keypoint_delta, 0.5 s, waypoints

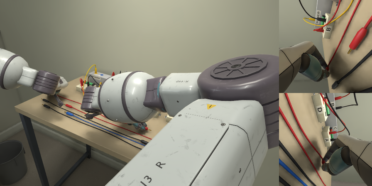R 63 455 540, 71 67 -21, 39 -12 91, 0, tips 19 46 153, 25 71 155, 9 54 89. L -432 457 753, -65 68 33, -34 13 -93, 0, tips 19 -47 153, 24 -72 155, 8 -54 91. Base. Camera 483, 5 48 88, 99 -11 0

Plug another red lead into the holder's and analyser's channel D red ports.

R527415446415561532417562531t503514496i501487495m500500492 L464414472584560461582563462t503483495i502515495m500500492 B500500500
